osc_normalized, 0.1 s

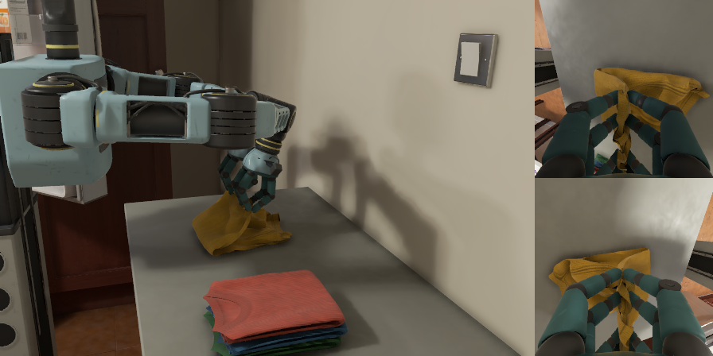R 429 -12 890, -31 -2 -95, -94 -15 31, 0, tips 19 -10 128, 19 6 128, -19 8 129, -19 -8 128. L 412 105 890, -31 -7 -95, 94 14 -32, 1, tips 19 10 128, 19 -7 128, -19 -10 129, -19 7 128. Base. Camera 233 -1050 1292, 22 93 -30, 98 -22 2

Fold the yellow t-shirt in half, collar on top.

[0.021, -0.003, -0.014, 0.000, 0.000, 0.000, 1.00, 0.000, 0.000, 0.000, 0.000, 0.000, 0.000, 0.000, 0.000, 0.000, 0.000, 0.000, 0.000, 0.023, 0.000, -0.018, 0.000, 0.000, 0.000, 1.00, 0.000, 0.000, 0.000, 0.000, 0.000, 0.000, 0.000, 0.000, 0.000, 0.000, 0.000, 0.000, 0.000, 0.000, 0.000]
